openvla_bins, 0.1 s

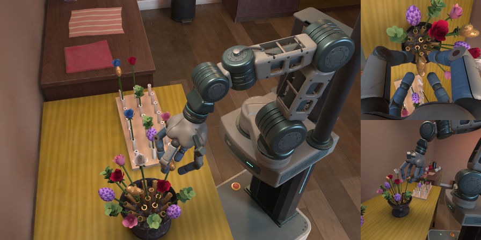R -22 112 966, -34 76 56, -81 -54 24, 45, tips 0 -32 157, 32 0 157, 0 32 157, -32 0 158. Base. Camera 1847, 0 -70 -71

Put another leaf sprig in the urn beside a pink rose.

128 128 128 128 128 128 99 128 128 128 128 128 128 128 128 128 128 128 128 128 128 128
